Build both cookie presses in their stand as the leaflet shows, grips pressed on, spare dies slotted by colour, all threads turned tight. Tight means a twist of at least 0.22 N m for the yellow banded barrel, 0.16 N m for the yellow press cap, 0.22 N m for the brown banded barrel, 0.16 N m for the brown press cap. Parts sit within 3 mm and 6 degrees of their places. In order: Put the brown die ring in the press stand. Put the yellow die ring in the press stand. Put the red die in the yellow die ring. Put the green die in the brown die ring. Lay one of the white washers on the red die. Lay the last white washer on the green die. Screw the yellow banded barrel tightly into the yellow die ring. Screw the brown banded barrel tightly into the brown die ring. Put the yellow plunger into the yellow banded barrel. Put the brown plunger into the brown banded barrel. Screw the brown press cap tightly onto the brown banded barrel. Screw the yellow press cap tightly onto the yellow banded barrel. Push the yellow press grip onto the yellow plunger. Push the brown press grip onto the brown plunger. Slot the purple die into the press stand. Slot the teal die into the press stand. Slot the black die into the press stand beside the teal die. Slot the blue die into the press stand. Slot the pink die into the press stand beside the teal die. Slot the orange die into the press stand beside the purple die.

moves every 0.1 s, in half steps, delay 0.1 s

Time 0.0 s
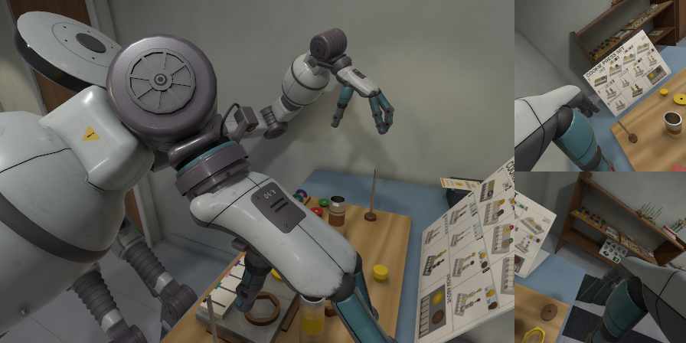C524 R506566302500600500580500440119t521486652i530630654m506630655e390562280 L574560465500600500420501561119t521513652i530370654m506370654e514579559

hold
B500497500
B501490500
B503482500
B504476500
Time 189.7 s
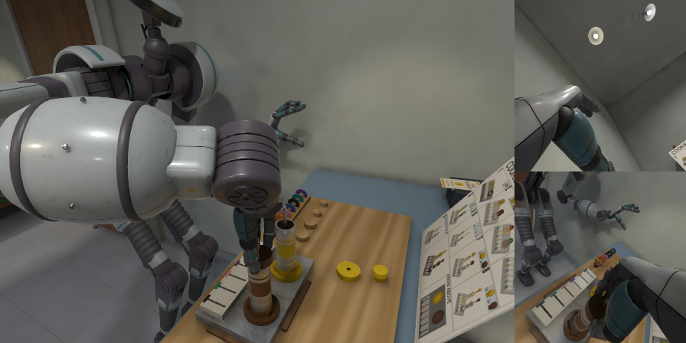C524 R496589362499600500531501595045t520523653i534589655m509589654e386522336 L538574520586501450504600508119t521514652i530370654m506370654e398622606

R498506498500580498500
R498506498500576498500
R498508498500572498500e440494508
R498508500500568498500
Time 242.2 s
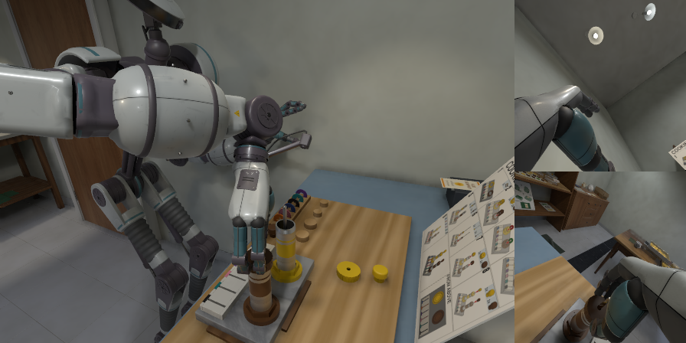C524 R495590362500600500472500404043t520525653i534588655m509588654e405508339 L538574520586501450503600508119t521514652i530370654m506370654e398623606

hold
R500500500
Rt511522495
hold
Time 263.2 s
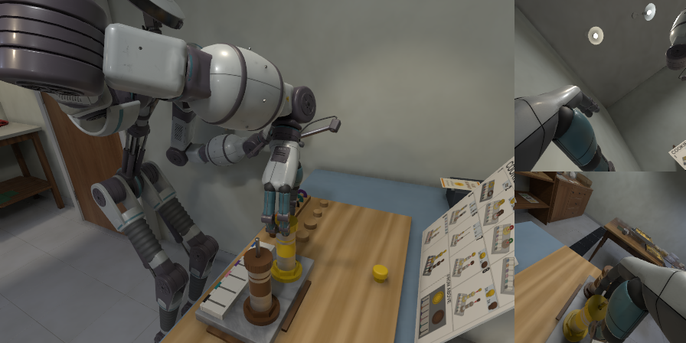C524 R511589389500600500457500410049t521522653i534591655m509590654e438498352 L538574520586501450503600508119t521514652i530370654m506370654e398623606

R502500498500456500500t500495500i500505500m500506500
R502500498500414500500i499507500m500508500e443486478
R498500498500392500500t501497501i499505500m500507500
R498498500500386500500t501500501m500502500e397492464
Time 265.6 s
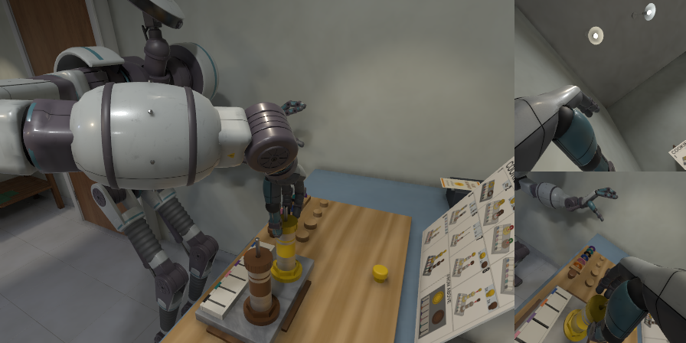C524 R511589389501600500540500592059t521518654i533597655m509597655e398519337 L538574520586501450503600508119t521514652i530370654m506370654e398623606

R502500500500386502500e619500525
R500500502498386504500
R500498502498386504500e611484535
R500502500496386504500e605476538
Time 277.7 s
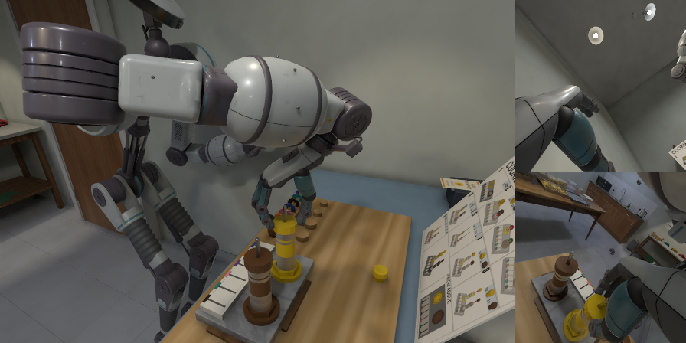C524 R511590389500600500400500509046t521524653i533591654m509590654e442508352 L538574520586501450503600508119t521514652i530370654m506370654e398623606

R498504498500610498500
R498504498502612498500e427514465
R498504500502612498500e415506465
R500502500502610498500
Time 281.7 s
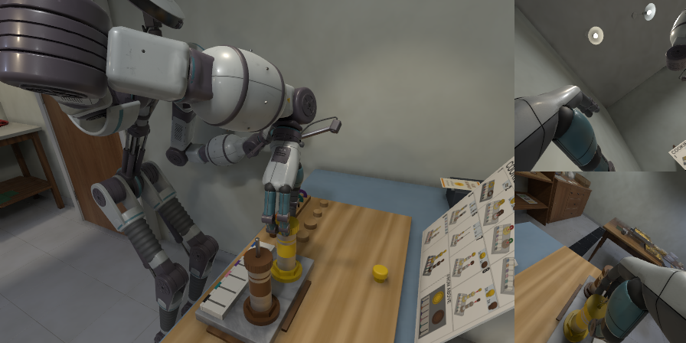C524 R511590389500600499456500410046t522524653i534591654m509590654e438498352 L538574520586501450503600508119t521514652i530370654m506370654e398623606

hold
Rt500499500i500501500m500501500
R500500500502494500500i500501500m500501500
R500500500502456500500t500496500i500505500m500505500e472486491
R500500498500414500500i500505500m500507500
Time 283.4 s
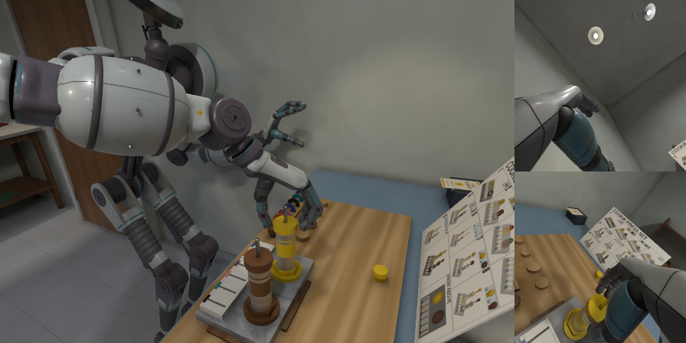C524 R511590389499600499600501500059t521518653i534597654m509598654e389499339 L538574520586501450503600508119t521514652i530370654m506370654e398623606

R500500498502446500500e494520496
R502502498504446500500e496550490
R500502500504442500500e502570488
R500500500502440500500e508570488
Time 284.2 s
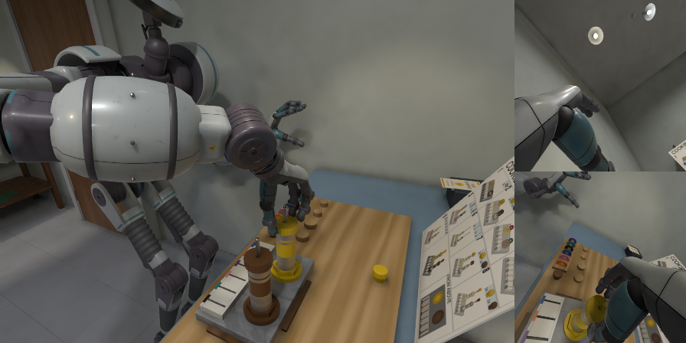C524 R511590389501600500567500574059t521518653i534597654m509597654e391514337 L538574520586501450503600508119t521514652i530370654m506370654e397622606

R500500502500402502500 Le502504500
R500500500500392502500
R504494500500388502500
R500506502498388504500e617504529
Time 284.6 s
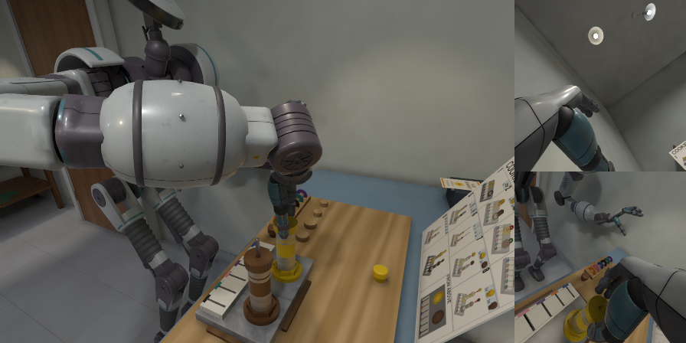C524 R511589389502600500506500600059t521518653i534597654m509597654e407517338 L538573520586501450504600508119t521514652i530370654m506370654e398623606

R502502500498388504500e613488535
R500498500496388504500e605474538
R500500500496386504500e591478538
R500498500496386502500e577480535
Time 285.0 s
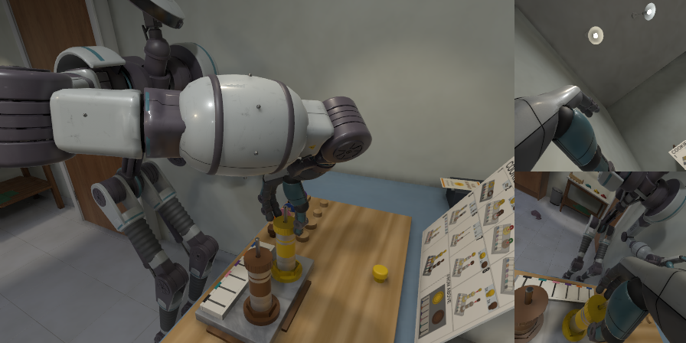C524 R511590389501600502433500574059t521518653i534597654m509597654e428516344 L538574520586501450503600508119t521514652i530370654m506370654e397623606

R502500498496386502500e569462537
R500498498496400502500e551450532
R500496498496440502500
hold
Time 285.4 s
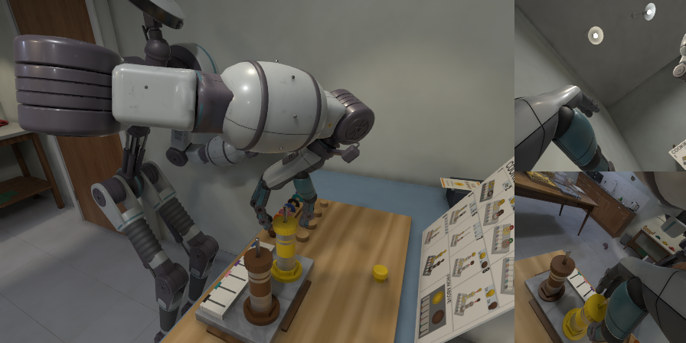C524 R511590389501600502400500506059t521518653i534597654m509597654e441510351 L538574520586501450503600508119t521514652i530370654m506370654e397623606

hold
hold
R500500500498500500500
Rt500501500m500499500
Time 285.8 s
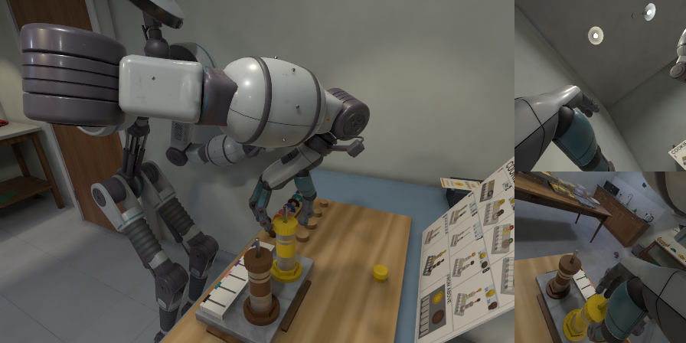C524 R511590389500600501400500497059t521518653i534597654m509597654e442509352 L538574520586501450503600508119t521514652i530370654m506370654e397623606

Rt500504500i500496500m500496500
R500500498500502500500t500505500i500495500m500495500
R500500498t500505500i500495500m500495500
R500500500500502500500t500504500i500495500m500495500
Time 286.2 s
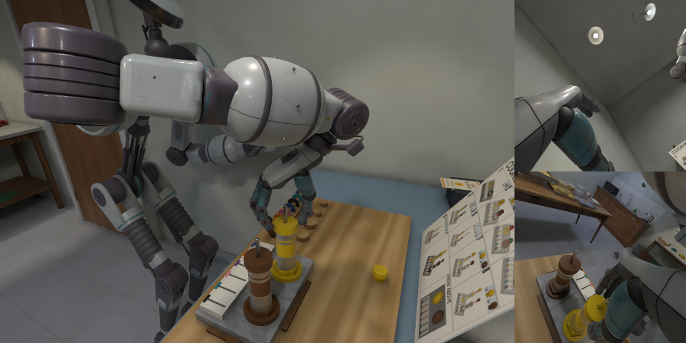C524 R511590389500600500400500497053t521521653i534594654m509594654e442508352 L538574520586501450503600508119t521514652i530370654m506370654e398623606

Rt500499500i500496500m500495500
Ri500501500m500495500
Rt501504500i500499500m500499500
Rt501512499i499496500m500498499
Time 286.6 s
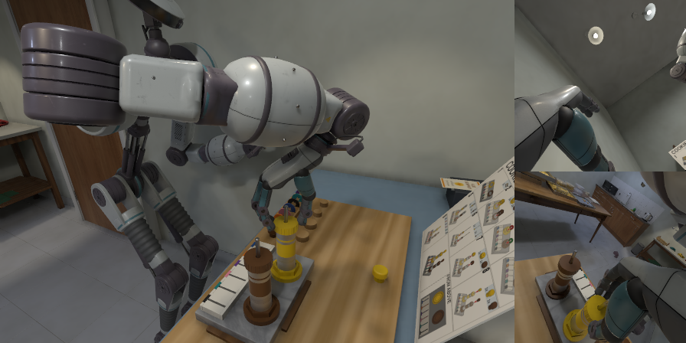C524 R511590389500600500400500498048t521521653i534591655m509589655e442508352 L538574520586501450503600508119t521514652i530370654m506370654e398623606

R500502500500512500500t501518497i499493499m500495498
R500504500500528500500
R500504500500556500500t501516497i499491498m499491497e486506491
R500504500500584500500m499491498
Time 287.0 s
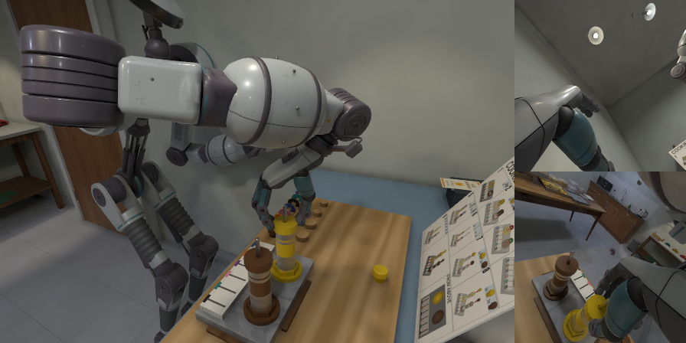C524 R511590389500600500400500507045t521525653i534591655m509590654e441509351 L538574520586501450503600508119t521514652i530370654m506370654e398623606

R500504500500602500500e449512474
R498504498502608498500m500492498e431512467
R500504498502608498500
R498504500502606500500e413508466
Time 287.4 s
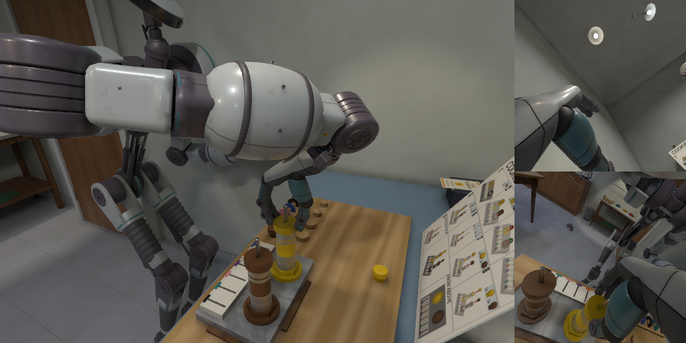C524 R511590389500600499425501566044t521525653i534590654m509589654e433511347 L538574520586501450503600508119t521514652i530370654m506370654e398622606

R500504500502602500500
R500504500502600498500e403498472
R498504500502596498500
R498504500500592498500e405492482 Le500504500
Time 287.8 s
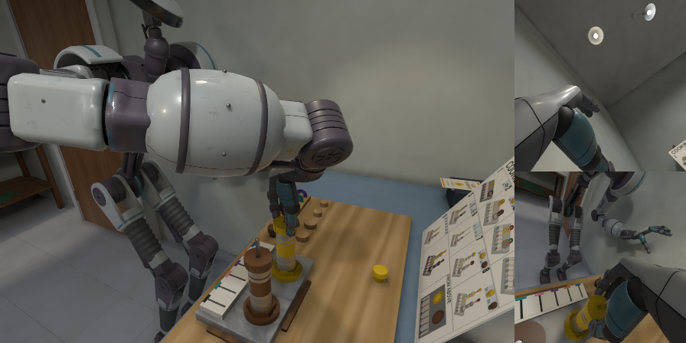C524 R511590389499600499488501599045t521524653i534589654m509589654e415511341 L538574520586501450503600508119t521514652i530370654m506370654e397622606

R500504500500588498500
R500504500500582496500e422480493
R498504500502578496500
R498504500500574496500
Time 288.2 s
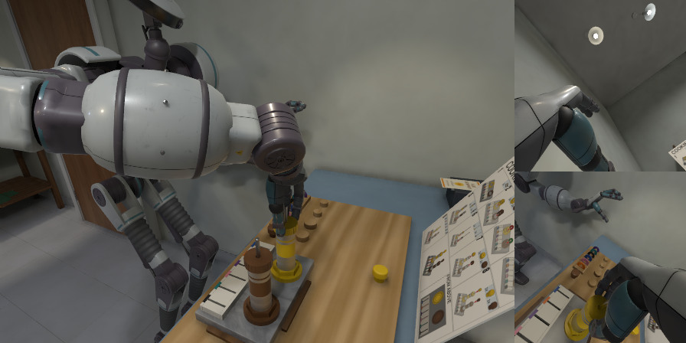C524 R511590389499600499548501588044t521524653i534589654m509589654e399508338 L538574520586501450503600508119t521514652i530370654m506370654e398623606

R498504500500568498500e454484500
R500504500500564498500
R500504500500560498500e476482503
R498504502500558498500e480498501
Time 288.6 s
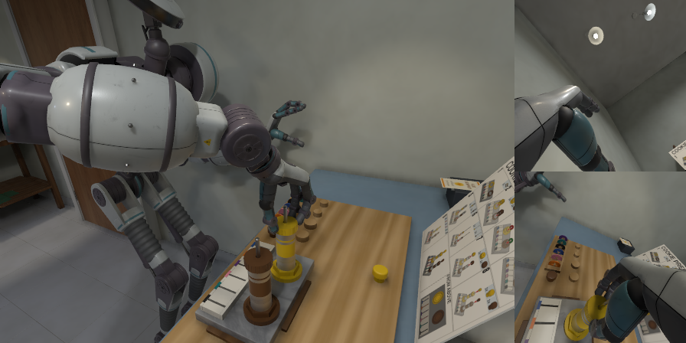C524 R511590389499600500584501555044t521524653i534589654m509589654e389504338 L538574520586501450504600508119t521514652i530370654m506370654e398623606

R498504502500556500500e480522495
R500504500498556500500e490536494
R500504500498558498500
R500504500498558498500
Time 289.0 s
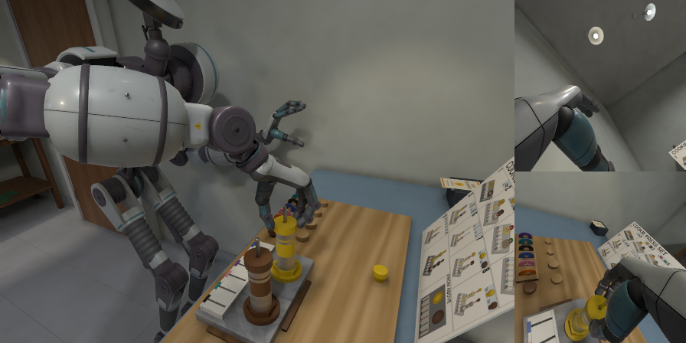C524 R511590389499600500598501518044t520524653i534589654m509589654e386506338 L538573520586501450504600508119t521514652i530370654m506370654e398623606

R500502502498558498500
R502502500498560498500e532498501
R500502500498562498500
R500502500498564500500
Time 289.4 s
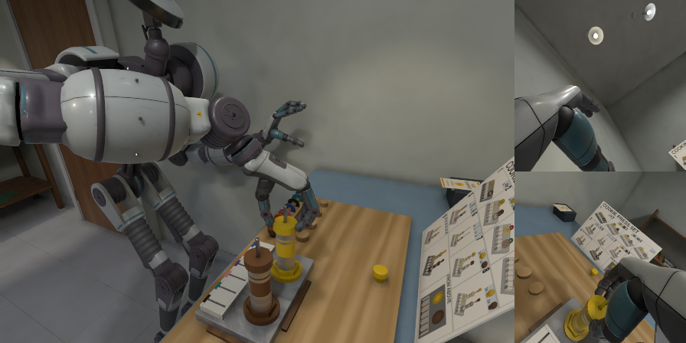C524 R511590389500600501597500477044t520524653i534589654m509589654e389508337 L538574520586501450503600508119t521514652i530370654m506370654e398623606

R502502502498566500500e564490505
R502502502498570500500
R502502502498574500500e589484516
R502502502498578500500
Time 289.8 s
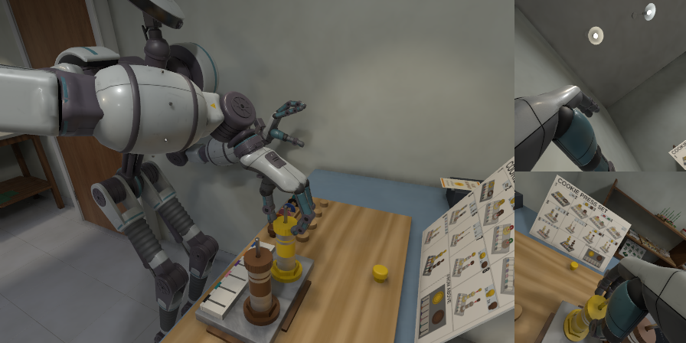C524 R511590389500600501577500436044t520524653i534589654m509589654e401507339 L538574520586501450503600508119t521514652i530370654m506370654e398623606

R502500502498562500500
R500500500496534502500
hold
R498502500
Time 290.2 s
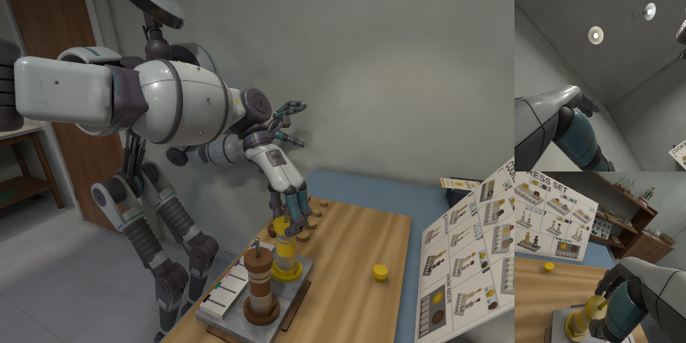C524 R511590389501600501544500410044t520524653i534589654m509589654e414506341 L538574520586501450503600508119t521514652i530370654m506370654e398623606

R500502500500500500500t504516497
hold
hold
R500500500498522500500t504521496i499491498m500490497e526492507
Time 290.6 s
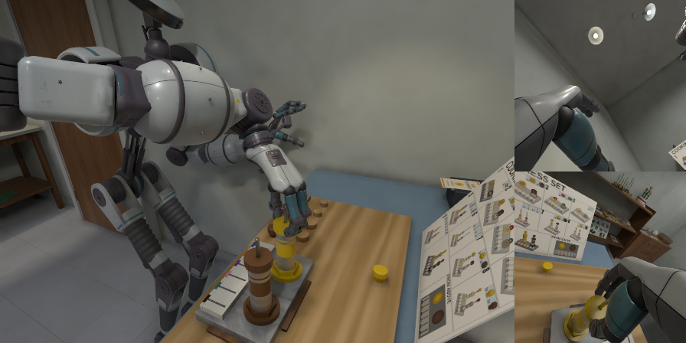C524 R511590389500600500544500410044t520524653i534589654m509589654e415506341 L538574520586501450503600508119t521514652i530370654m506370654e398623606

R500500500498544500500t504522496i499490498
R502500502500556500500
R502502502500560500500e561500521
R502500500498562500500
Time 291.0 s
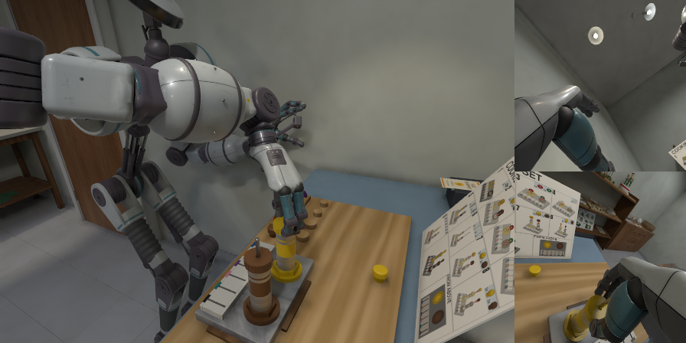C524 R511590389500600501521501402044t519525653i534589654m509589654e422506343 L538574520586501450503600508119t521514652i530370654m506370654e398623606

R500500500498560500500e563476531
R500500500498540502500
R500500500498518502500t510522496m499487496
Re508494504
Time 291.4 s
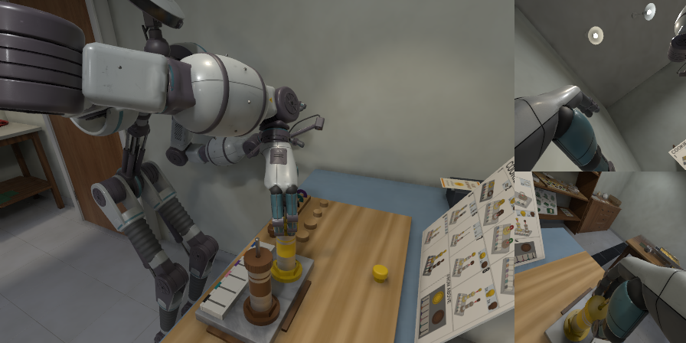C524 R511590389500600500485500401043t516526653i534589654m510589654e432503348 L538574520586501450503600508119t521514652i530370654m506370654e397623606

Rt512521496i498490498m499489497
R502502500500502500500
R502502500500504500500
R502502500500518500500
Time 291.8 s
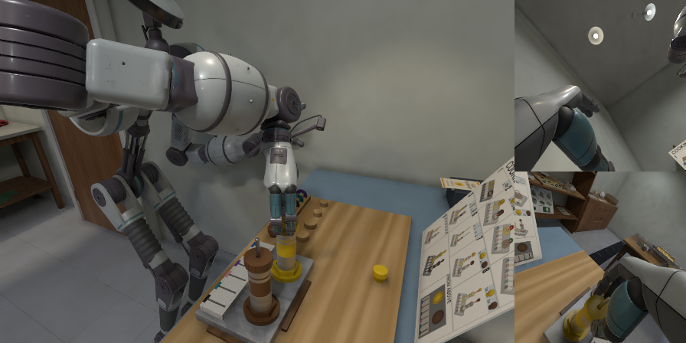C524 R511590389500600500483500401042t517526653i534589654m509588654e432502348 L538574520586501450503600508119t521514652i530370654m506370654e398623606

R502502500500530500500e523488513
R502502500500524500500t512522495
R502502500500512500500
hold
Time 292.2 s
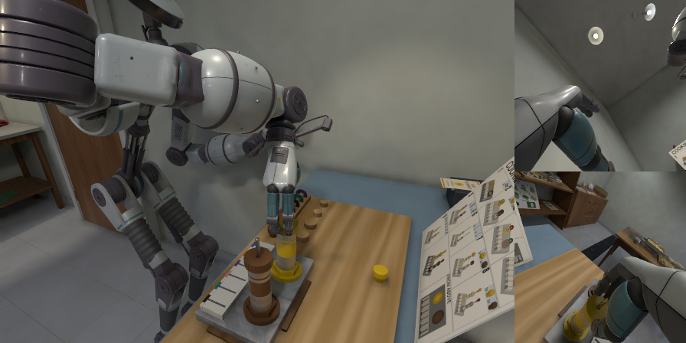C524 R511590389500600500471500404041t517526653i535589654m509587654e435500350 L538574520586501450503600508119t521514652i530370654m506370654e398623606

R502504498500504500500
Rt510516498i498492499m499493498
R502504500500502500500t503505500i499497500m500498500
Rt500499500i500501500m500501500
hold
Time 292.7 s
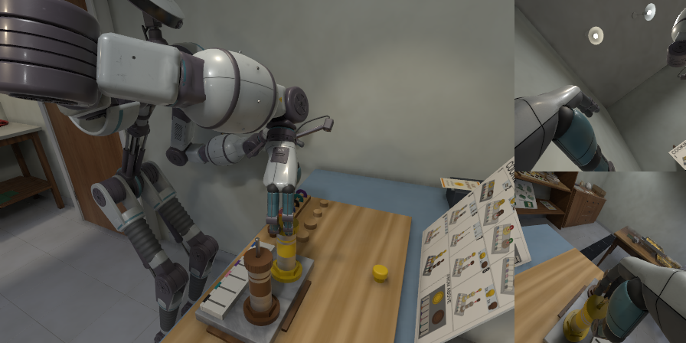C524 R511590389500600500470500404043t516526653i535589655m509588654e435500350 L538574520586501450503600508119t521514652i530370654m506370654e398623606

R500504500t501499500i500501500m500501500
Ri500501500m500501500
R500502500500500500500t501498500i500503500m500503500
Rt503494500i500508500m500508500
Rt505493500i499507500m500509500
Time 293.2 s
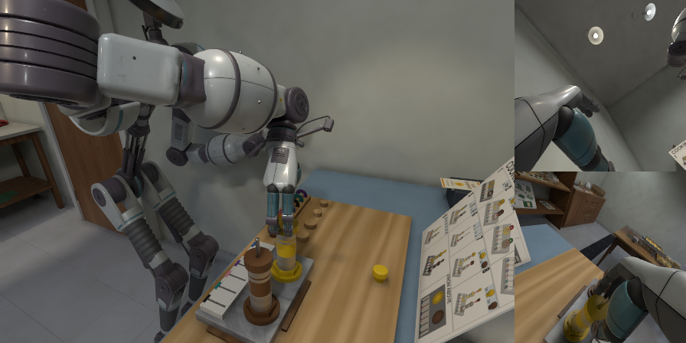C524 R511590389500600500470500405047t516524653i535591654m509590654e436500350 L538574520586501450503600508119t521514652i530370654m506370654e398623606

Rt504496500i499504500m500505500
R502496500t503505500i499496500m500496500
R504478500500496500500m500495500
R516466501500488500500i500495500m500495500
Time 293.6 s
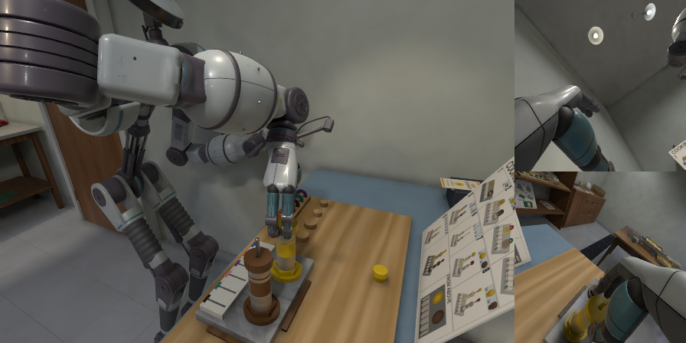C524 R511590389500600500470500405058t521519653i534597655m509597654e436500350 L538574520586501450503600508119t521514652i530370654m506370654e398623606

R542470498500478500500t500502500i500499500m500499500
R570488497500468500500t500498500e523486515
R588506496500462500500t500499500i500499500e533490519
R590516494498460500500t500507499i500496499m500496499
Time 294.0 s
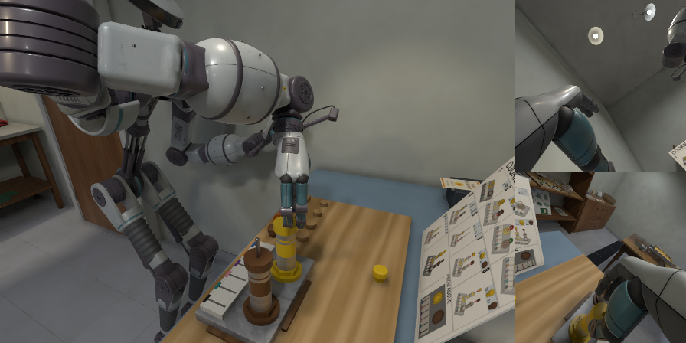C524 R519585389500600500484500401049t522523653i534593655m509593654e437497352 L538573520586501450504600508119t521514652i530370654m506370654e398623606

R584520493498462500500t501516498i499492499m500492498
R576520493498464498500t500499500i500501500m500501500
R572520495500466496500t499495501i500502501m500502501e524512511
R572524495500466496500e522508511
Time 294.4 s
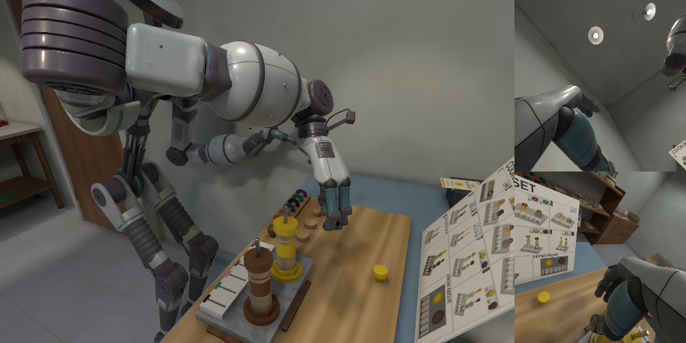C524 R536588387499600499510499401035t522532652i533588654m509588653e444499355 L538574520586501450503600508119t521514652i530370654m506370654e398623606

R576530495498464498500
R580540495498460498500
R578548495500460498500
R572558495500458496500e520532505
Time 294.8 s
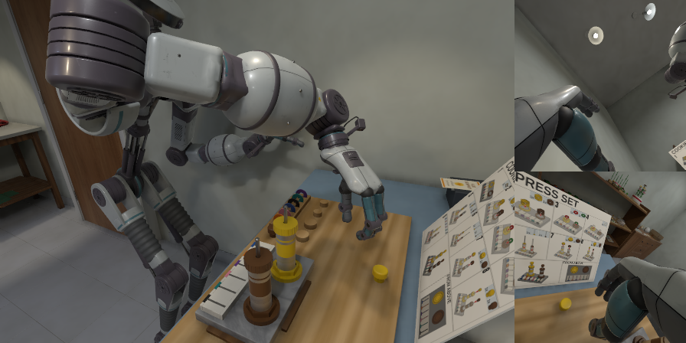C524 R552594386499600498535498406046t521525653i533591655m509591654e450502358 L538574520586501450503600508119t521514652i530370654m506370654e397623606

R558570496500458496500
R542576498498462496500
R522570499500474496500
R508554498500484496500e500528496
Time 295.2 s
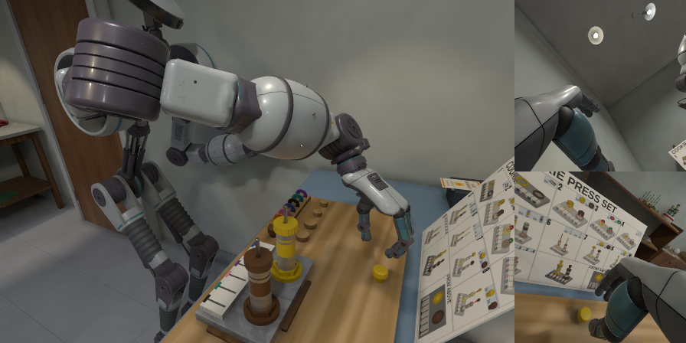C524 R564607386500600498560498420046t521525653i533591655m509591654e453510358 L538574520586501450503600508119t521514652i530370654m506370654e398623606

R500530498
hold
hold
R500500500500500500500
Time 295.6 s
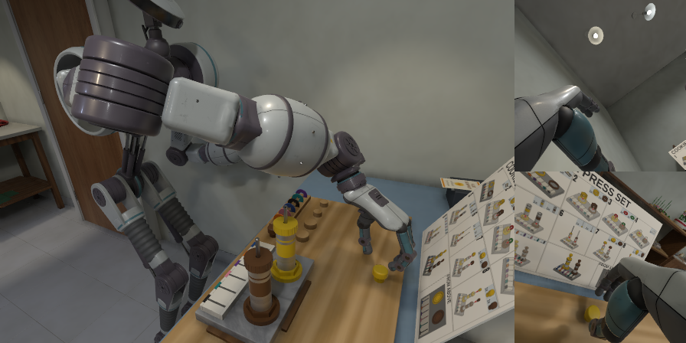C524 R565614385502600498565497424046t521525653i533591655m509591654e453513358 L538574520586501450503600508119t521514652i530370654m506370654e398623606

hold
hold
hold
R500516496
R500532492
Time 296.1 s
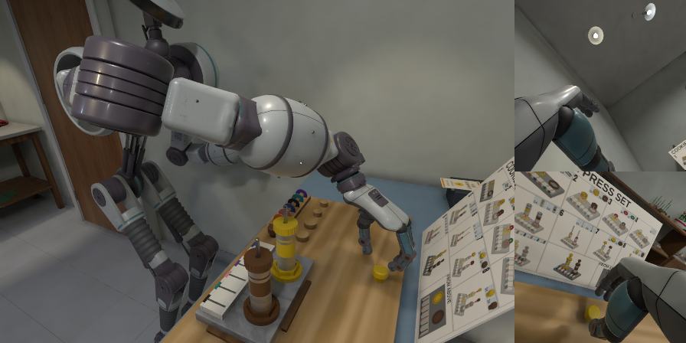C524 R565614385502600498565497424046t521525653i533591655m509591654e453513358 L538574520586501450503600508119t521514652i530370654m506370654e398623606

R498542492
R500536494t500502500i500498500m500499500
R500526498t500505500i500495500m500496500
R500512500i500494500m500496500
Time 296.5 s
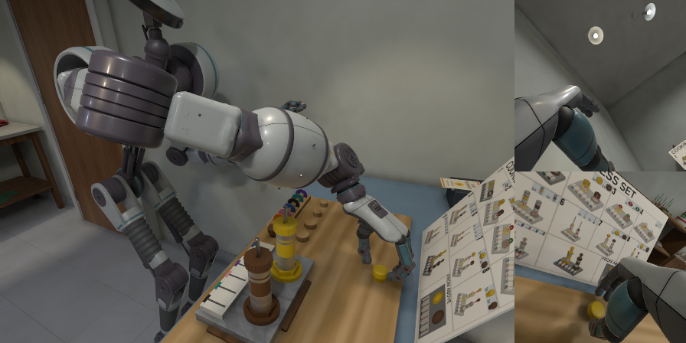C524 R565621384502600498565497424045t521525653i533590655m509591654e454518358 L538574520586501450503600508119t521514652i530370654m506370654e398623606

R500504502t500504500i500494500m500496500
Rt500503500i500494500m500496500
Rt500503500i500494500m500496500
Rt500503500i500494500m500496500
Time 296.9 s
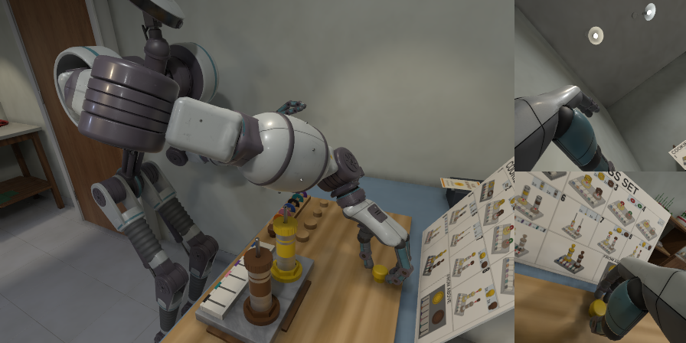C524 R565623384502600498565497424034t521530653i533583655m509586654e454519358 L538574520586501450503600508119t521514652i530370654m506370654e398623606

Rt500504500i500494500m500496500
Rt500504500i500497500m500496500
Rt500499500i500500499m500496500
Ri500500499m500496500
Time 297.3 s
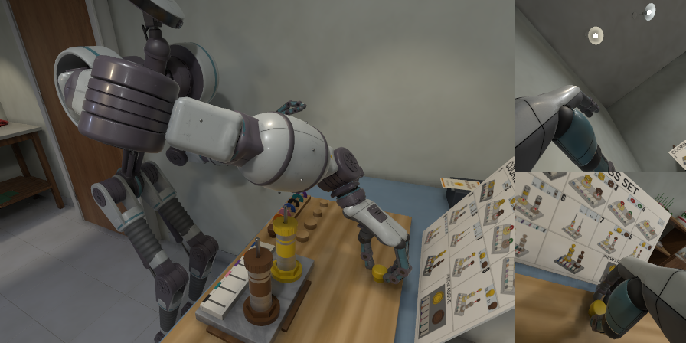C524 R565623384502600498565497424026t521533653i534578655m509581654e454519358 L538574520586501450503600508119t521514652i530370654m506370654e398623606

Rm500496500
Rt501505500i500498500m501500500
R498488500500498500500t501511498i499496499m500499499e496488498
R494468502500492500500t501512498i499495499m500498499e486470493
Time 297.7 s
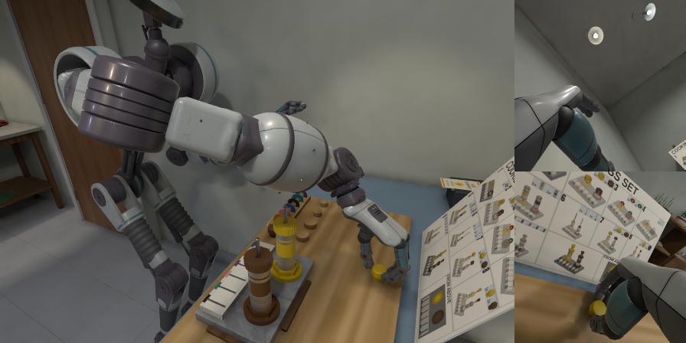C524 R565623384502600498565497424026t521531653i534578654m509578655e454519358 L538574520586501450503600508119t521514652i530370654m506370654e398623606

R480442501500484500500m499496498e465460481
R458420502500476500500t501510498i499494498m500495498e439450468
R436418503502470500500t501510498i499493498e414448456
R430412505502466500500t501512497i499492498m500494498e406444460
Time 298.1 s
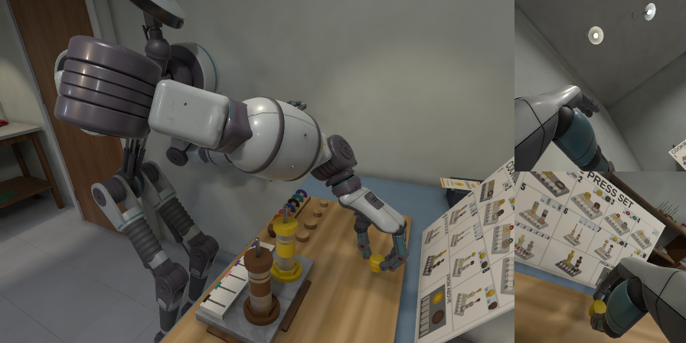C524 R561613385502600497573497432024t521534653i534578655m509578654e448512354 L538574520586501450503600508119t521514652i530370654m506370654e398623606

R426414505502464502500t501514497e399450462
R424422507500464502500m499494498e397458466
R424422505500466502500e393456470
R422422505502466502500e393462476
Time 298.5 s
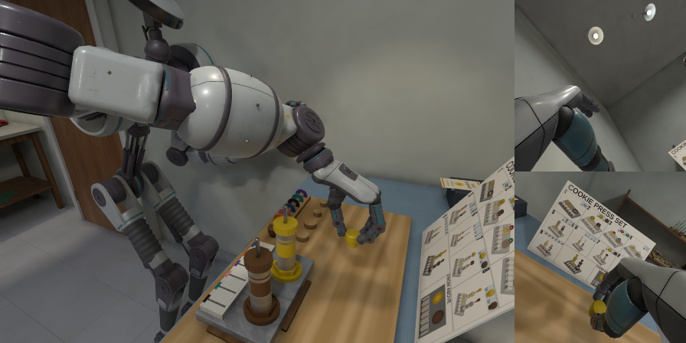C524 R546596386503600498587496451023t521534653i534577655m509578654e427502346 L538574520586501450504600508119t521514652i530370654m506370654e398623606

R422422505502466502500e393470480
R420424507502466502500e387476481
R422422509502464502500e391496484
R420422507502464502500e387514483
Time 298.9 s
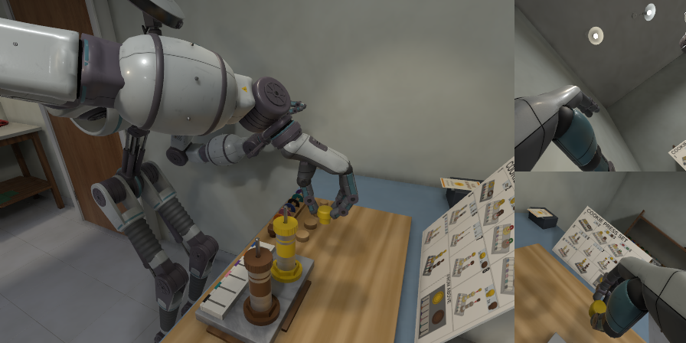C524 R530580387504600498596496474023t521534653i534577655m509578654e405495342 L538574520586501449504600508119t521514652i530370654m506370654e398623606

R424430505502468502500
R432444505502472502500
R452468504502480502500
R474502503502488502500
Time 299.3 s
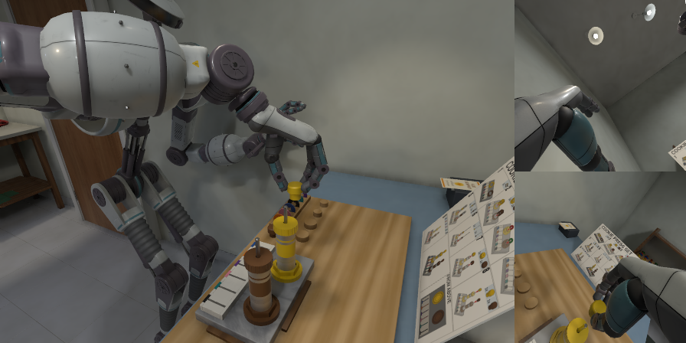C524 R515566389504600499600496496023t521534653i534577655m509578654e385498339 L538574520586501449504600508119t521514652i530370654m506370654e398623606

R492518500
R500516498t501510498i499494499m500496499
hold
Ri499494498
